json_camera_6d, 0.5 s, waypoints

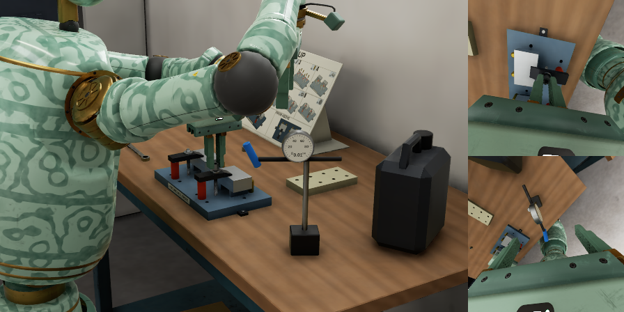R 90 -113 1381, 0 94 35, -14 35 -93, 110. L -41 13 1710, 1 93 36, -89 17 -42, 13. Base. Camera 716, -1 -94 -35
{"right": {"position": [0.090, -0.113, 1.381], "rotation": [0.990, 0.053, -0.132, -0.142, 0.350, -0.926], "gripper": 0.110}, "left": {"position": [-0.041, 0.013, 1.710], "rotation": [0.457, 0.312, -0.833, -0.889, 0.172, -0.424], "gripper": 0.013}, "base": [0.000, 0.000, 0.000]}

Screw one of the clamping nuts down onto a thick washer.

{"right": {"position": [0.090, -0.113, 1.381], "rotation": [0.990, 0.053, -0.132, -0.142, 0.350, -0.926], "gripper": 0.110}, "left": {"position": [-0.042, 0.014, 1.708], "rotation": [0.454, 0.305, -0.837, -0.891, 0.165, -0.423], "gripper": 0.023}, "base": [0.000, 0.000, -0.001]}
